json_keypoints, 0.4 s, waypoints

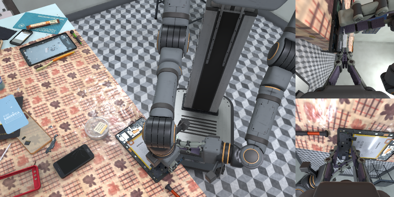R 567 -158 33, -17 11 -98, -56 -83 0, 37. L 495 -140 20, -10 -97 -22, -3 -22 98, 0. Camera 909 -164 756, -62 -10 -78, -20 98 3
{"right": {"points": [586.9, -171.4, 150.9, 582.5, -134.2, 33.4, 550.8, -181.2, 33.4]}, "left": {"points": [507.0, -23.7, 46.4, 494.3, -142.4, 29.9, 494.9, -138.0, 10.4]}}

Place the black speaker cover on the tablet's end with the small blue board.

{"right": {"points": [590.4, -171.3, 149.0, 583.3, -136.6, 31.5, 555.9, -179.4, 31.5]}, "left": {"points": [506.4, -23.2, 43.8, 493.9, -141.8, 26.7, 494.4, -137.3, 7.2]}}
